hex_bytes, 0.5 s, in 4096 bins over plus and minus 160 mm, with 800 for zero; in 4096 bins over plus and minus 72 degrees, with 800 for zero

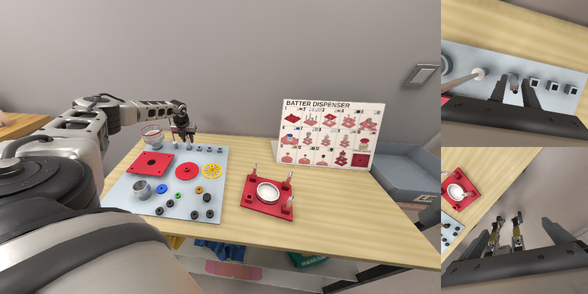R 338 203 60, 0 100 0, 78 0 -63, 110. L -171 462 627, 3 97 25, 99 0 -12, 31. Base. Head 39 39. Camera 532, 0 63 78, 100 0 0

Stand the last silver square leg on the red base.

80080080080080080000080D8017CF800800800FF5800800800800800
